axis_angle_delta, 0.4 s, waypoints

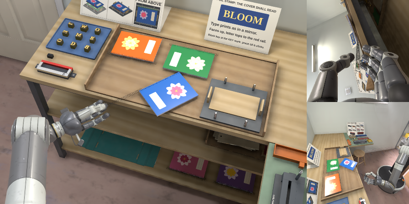R 756 154 21, 76 -65 0, 26 31 -91, 20, tips 0 -22 176, 30 21 178, 0 21 178, -30 19 178. Base. Camera -32 -344 1303, 56 19 -81, 32 -95 -1

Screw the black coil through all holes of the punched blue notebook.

position: 0.0 0.0 0.0; rotation: 0.76 -0.66 0.00 27.5; gripper: 0.4; thumb: 0.0 1.0 0.0; index: 0.0 -1.0 0.0; middle: 0.0 -0.8 0.0; ring: 0.0 -1.0 0.0
base: 0.0 0.0 0.0
